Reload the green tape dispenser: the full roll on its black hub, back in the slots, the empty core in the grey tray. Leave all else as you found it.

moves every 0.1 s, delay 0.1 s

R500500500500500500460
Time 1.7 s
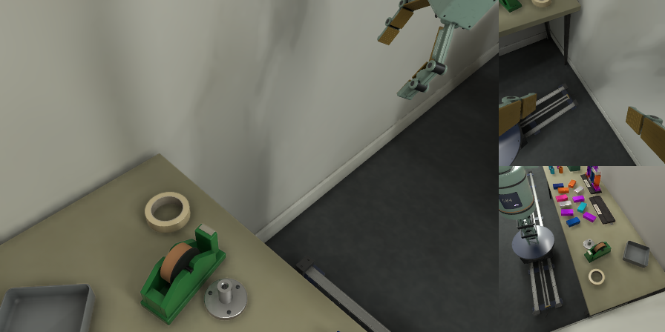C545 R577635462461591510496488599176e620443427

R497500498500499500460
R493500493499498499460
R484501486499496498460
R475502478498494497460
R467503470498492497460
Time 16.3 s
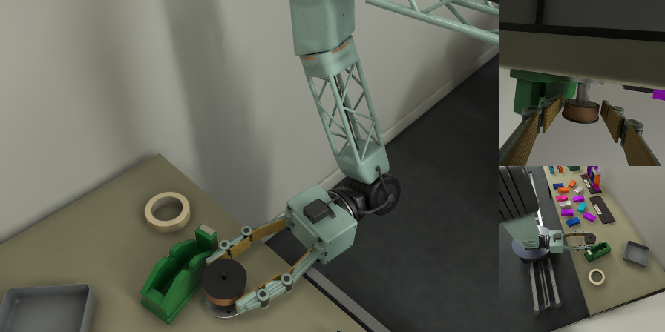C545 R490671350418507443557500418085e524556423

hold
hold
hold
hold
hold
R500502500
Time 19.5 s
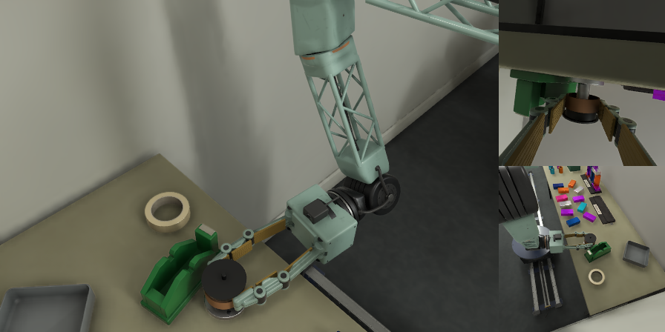C545 R490671350418507443557500418069e524556423

R500507500
R500509499
R500511498
R499512497
R497510494
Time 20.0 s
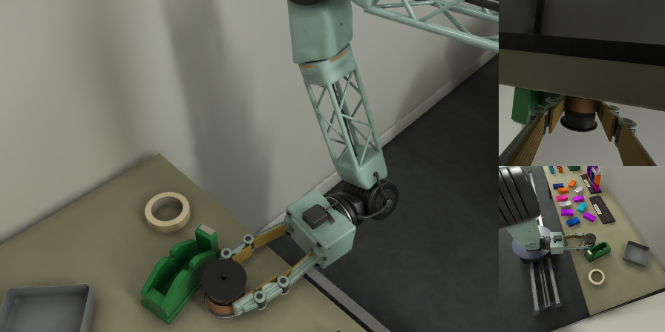C545 R490676349418506443557500418069e523560422

R496508490
R496504490
R498503493
hold
R499503498500500498513
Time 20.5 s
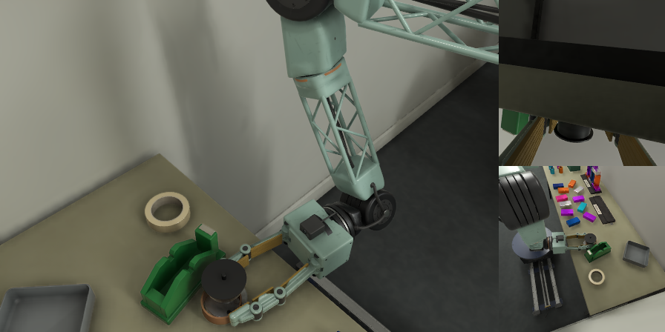C545 R488678346418506444557501418069e520564418

hold
hold
hold
hold
hold
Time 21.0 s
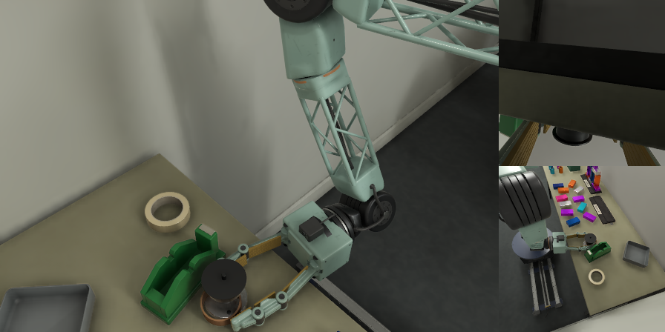C545 R488679345418507444557500418082e520564417

hold
R500500500
hold
hold
R501496501499500501500
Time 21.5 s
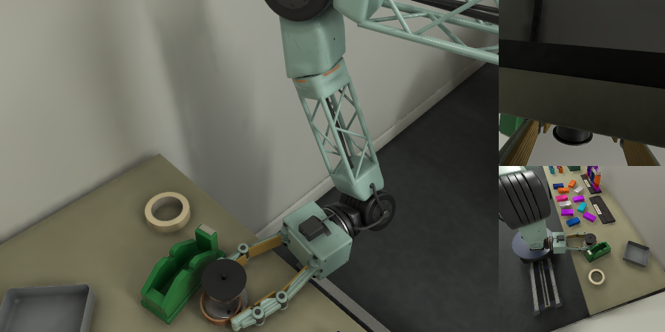C545 R488679345418507443557500418083e520563417

R501492504499501502500
R502487507498502503500
R502484508498503504500
R502487507498503504500
R501491505498502503500
